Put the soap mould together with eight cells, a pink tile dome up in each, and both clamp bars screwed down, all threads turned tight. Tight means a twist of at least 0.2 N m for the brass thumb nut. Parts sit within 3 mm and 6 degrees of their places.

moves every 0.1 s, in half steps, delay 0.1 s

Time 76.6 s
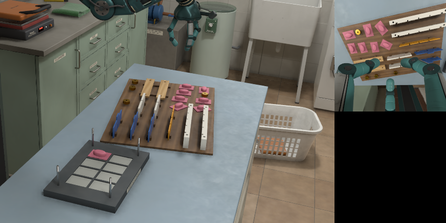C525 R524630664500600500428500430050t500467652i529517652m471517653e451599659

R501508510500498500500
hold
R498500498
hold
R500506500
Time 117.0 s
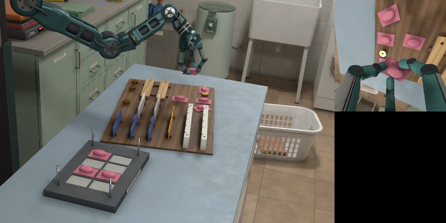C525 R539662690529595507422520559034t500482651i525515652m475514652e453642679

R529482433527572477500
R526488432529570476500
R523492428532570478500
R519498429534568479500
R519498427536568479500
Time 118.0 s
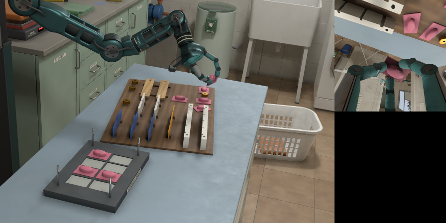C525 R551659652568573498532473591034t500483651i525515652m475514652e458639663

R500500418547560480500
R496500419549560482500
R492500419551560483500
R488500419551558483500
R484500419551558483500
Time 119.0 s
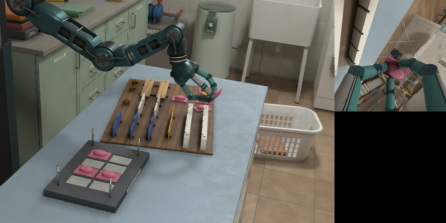C525 R545658610576561478556421474032t500484650i525515652m475514652e454639634

R463500427553558489500
R460500430553558489500
R456500433551558489500
R454498433551560491500
R451498436552560493500
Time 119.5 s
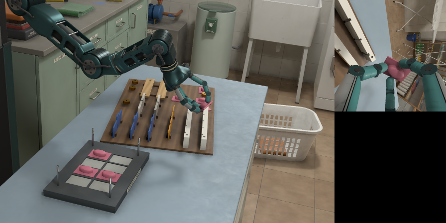C525 R535658593569566471525440424032t500484650i525515652m475514652e448641624

R450498438552562493500
R446500441548562494500
R445500444547564497500
R444500448547564497500
R442500451545566497500
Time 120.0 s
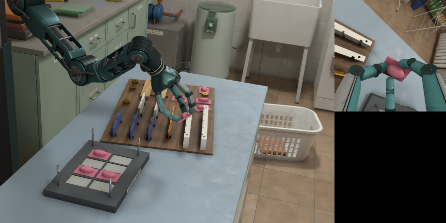C525 R522658577555577468473480406032t500484650i525515652m475514652e440644614

R441502455543566500500
R439504455541568500500
R438508460540568502500
R437512462538570503500
R438518466536570505500
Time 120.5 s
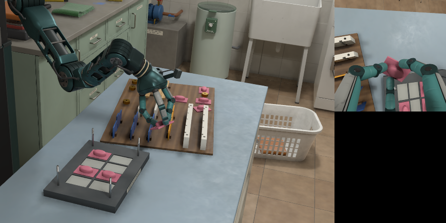C525 R504660564535590473420514442032t500484650i525515652m475514652e431648608

R436526468537572507500
R437536470533572510500
R436550475532570513500
R442572482529562517500
R448588488528554520500
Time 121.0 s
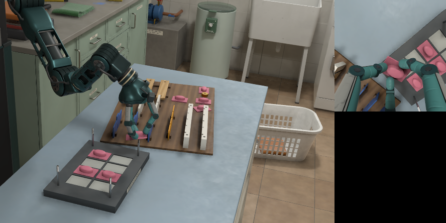C525 R487670557514598487401515505032t500485650i525515652m475514652e425652608

R464586497521534519500
R480566503514516513500
R493538504506504507500
R497516503
hold
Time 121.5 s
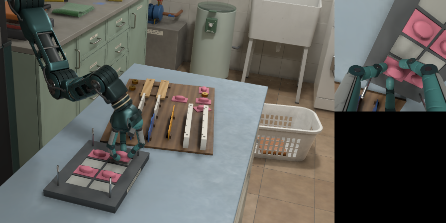C525 R480686557501600500404501528032t500485650i525515652m475514652e424655609

hold
hold
R500502502504500501500
R500506502508500500500
R500508500
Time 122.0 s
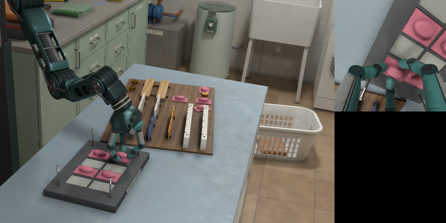C525 R480687557500600500404500527032t500485650i525515652m475514652e424654609

R500508498
R501504498
R503502497
R502500500498500499500
R500500502495500497500
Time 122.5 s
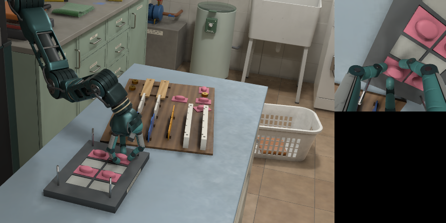C525 R480688557501600503404500527032t500485650i525514652m475514652e424654608

hold
hold
R500500500498500500500
hold
hold
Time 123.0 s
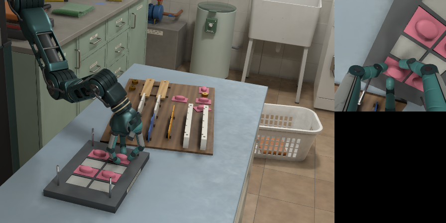C525 R480688557502600501404502527032t500485650i525514652m475514652e423655609

hold
Rt500496501i495497498m504497498
Rt500489502i500500499m500500499
Rt500484502i503501500m497502500
Rt500487501i503502500
hold
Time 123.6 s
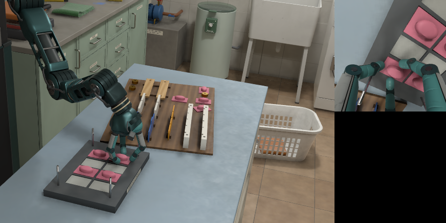C525 R480688557502600500404502527042t500472652i526515652m474515652e423655609

hold
hold
R500498500
R500486500
R500472500
R502464500
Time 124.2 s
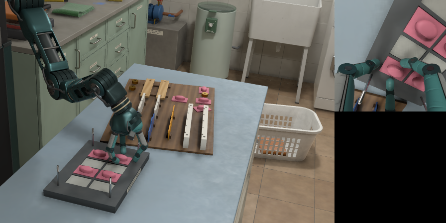C525 R480687557502600500404501527048t500468652i528516652m472516652e423655609

R500466500
R500478500
hold
hold
hold
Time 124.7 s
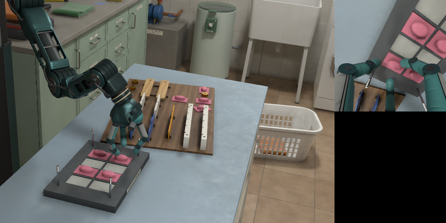C525 R480681557502600500404502527048t500468652i528516652m472516652e425653607

R507474504t500499500m499501500
R517450512500496500500
R543436531500492500500
R565440548500488500500
R582450564500484500500
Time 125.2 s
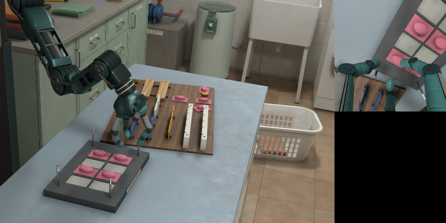C525 R484673560502600500403502525049t500467652i528516652m471516652e428649606

R586464571500482498500
R585474578500482498500
R582482581500484498500
R579488585500484498500
R578492588500484498500
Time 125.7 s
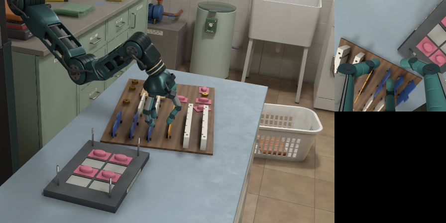C525 R506664578502600500401502510049t500467652i528516652m471517652e442641613

R572494591500482498500
R569496596500482498500
R564500598501484498500
R562500598501484498500
R556502601500484498500
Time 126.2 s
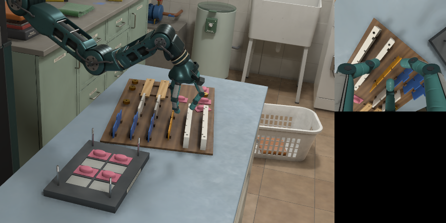C525 R526662604504600501400504494049t500467652i528516652m471517652e454635628

R553502604500484498500
R549506605501484498500
R546508608501484498500
R540512610500484498500
R535516609500484498500
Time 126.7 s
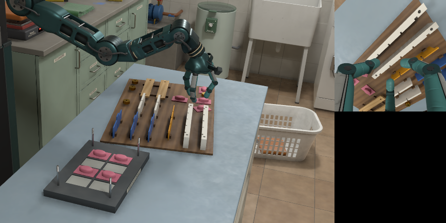C525 R538664629504600501402504481049t500467652i528516652m471517652e459632639

R530524610501484498500
R527532607501484498500
R521546602501486498500
R516558591500488498500
R509566562500492498500
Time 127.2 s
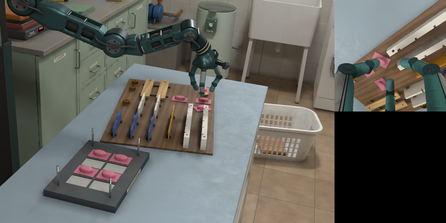C525 R546673659505600502406506466049t500467652i528516652m471517652e462630656

R506560532
R502538508502498500500
R500514502
hold
hold
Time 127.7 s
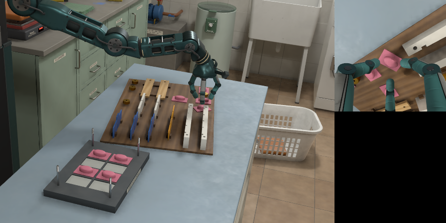C525 R547683666505600502407506463049t500467652i528516652m471517652e462631658

R500520500
R500542500
R498548499
R500538500
R500522500
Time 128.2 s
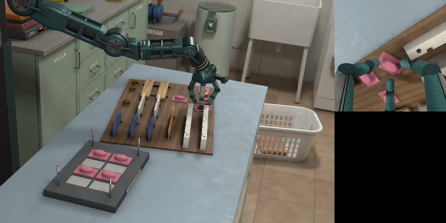C525 R547689666505600502407506463049t500467652i528516652m471517652e461631658

hold
hold
R500500500
R500502500
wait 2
Rt500504500i496498500m504498500
hold
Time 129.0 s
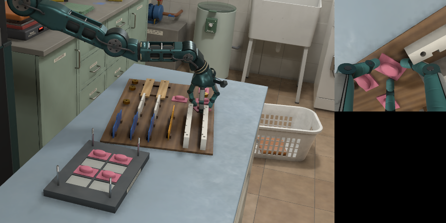C525 R547692666506600502407506463048t500468652i528516652m472516652e461631658

Rt500504500
Rt500504500i501500500m501499500
Rt500504500m499500500
Rt500499500i499500500m501500500
Rt500502499i494497498m505497498
Rt500504498i492495497m508495497
R500496500
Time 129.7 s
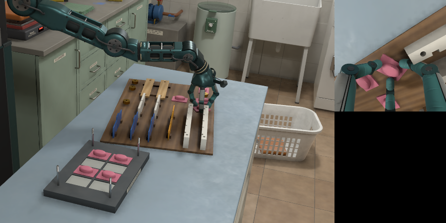C525 R547692666506600502407506463041t500472652i525514652m475514652e461631658

R500484500i493496498
R500464500
R500446500
R500450500
R500472500
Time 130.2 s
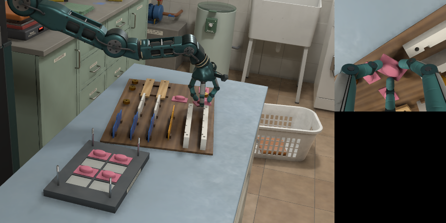C525 R547683666506600502407506463040t500473651i525514652m475514652e461631658

hold
R500500500
hold
R500490490500502500500
R499476471500504500500
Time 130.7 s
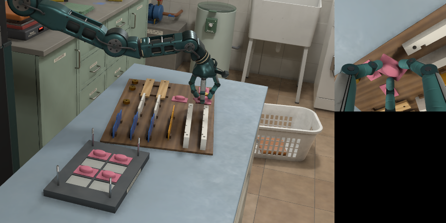C525 R547682666506600502407506463040t500473651i525514652m475514652e461631658

R500468442500506500500
R499470414500508500500
R494476392500512500500
R490482385500512500500
R484490386500512500500
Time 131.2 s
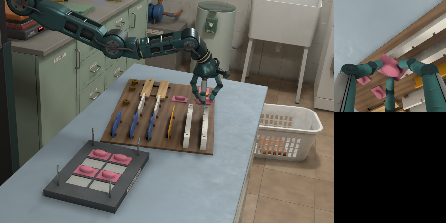C525 R546675643506600502404506471040t500473651i525514652m475514652e461630646

R481492389500512500500
R478494386500512498500
R474496387500512498500
R468498390500514500500
R465498391500514500500
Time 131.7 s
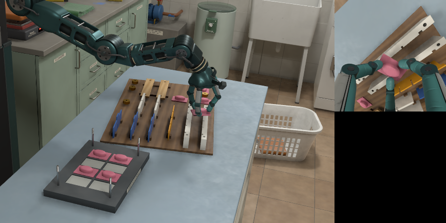C525 R541674617507600501402507481040t500473651i525514652m475514652e458630635

R463498392500512500500
R457500395500512500500
R453500396500512500500
R450500397500512498500
R446500398498512500500
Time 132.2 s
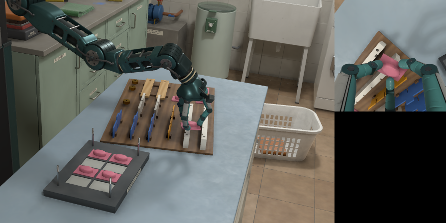C525 R529674587508600501401508493040t500473651i525514652m475514652e451631618

R442500401498514500500
R439500404500514500500
R436500407500512500500
R432500410500512500500
R430500410500512498500
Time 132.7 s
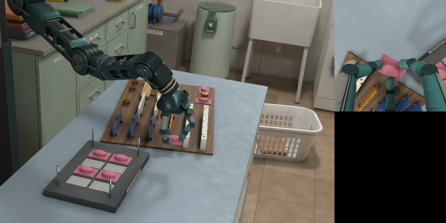C525 R512674562508600500400508505040t500473651i525514652m475514652e442631606

R424502412500512498500
R421502417498512500500
R420504421498514500500
R417506422500514500500
R413510425500512500500
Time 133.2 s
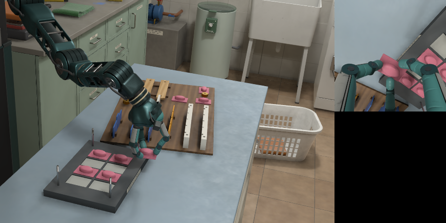C525 R494674542509600498402509515040t500473651i525514652m475514652e433632598

R412514427500512500500
R412522435500512500500
R410530438498512500500
R426540451498510500500
R451546469500506500500
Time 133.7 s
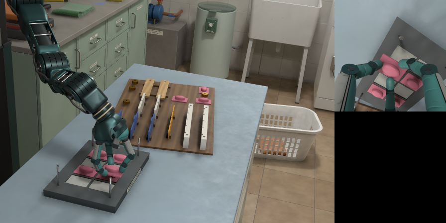C525 R470681524509600497404509526040t500473651i525514652m475514652e418633589

R474540486500504500500
R490522494
hold
hold
hold
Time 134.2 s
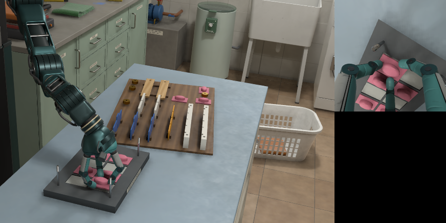C525 R467686522509600497404509528040t500473651i525514652m475514652e416634588

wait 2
R500504502497500503500
R500506502493500506500
R500508502
R502506501497500503500
R502506501
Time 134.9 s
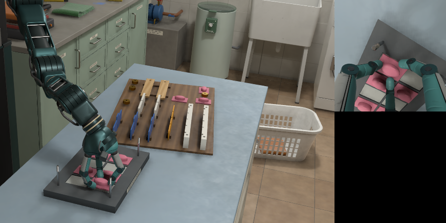C525 R467688522506600494404508527040t500473651i525514652m475514652e417636589

R505504503500500500500
R502502501503500497500
R500502500505500495500
hold
hold
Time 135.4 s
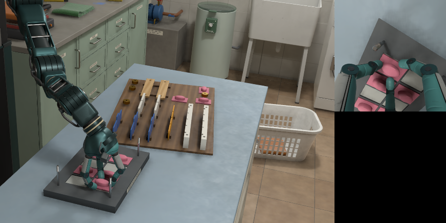C525 R467688522507600495404508528039t500474651i525514652m475514652e417635589

hold
Rt500501500i496498499m504498499
Rt500497501i500500499m500500501
Rt500495501i503502500m497502501
Rt500494501
Rm496502501
